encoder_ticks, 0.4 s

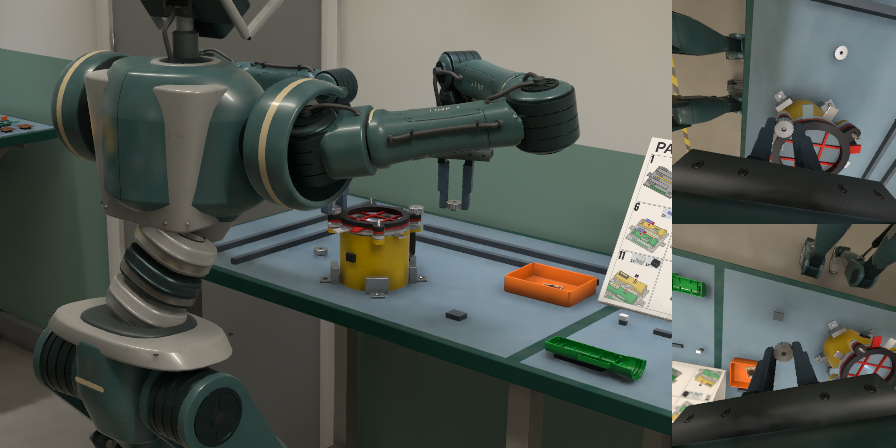R joints 112 64 -101 123 -77 92 -145, 368 -251 195, 1 1 -100, -41 91 0, 24. L joints 90 17 -87 107 91 -93 -6, 374 4 141, 0 0 -100, 100 -10 0, 25. Torso joints 357. Base. Camera -1089 -1207 659, 74 61 -28, 64 -77 1
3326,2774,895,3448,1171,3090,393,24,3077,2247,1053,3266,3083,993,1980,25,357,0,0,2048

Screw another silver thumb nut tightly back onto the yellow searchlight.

3326,2774,895,3448,1171,3090,393,0,3069,2247,1060,3265,3080,988,1330,22,358,0,0,2048
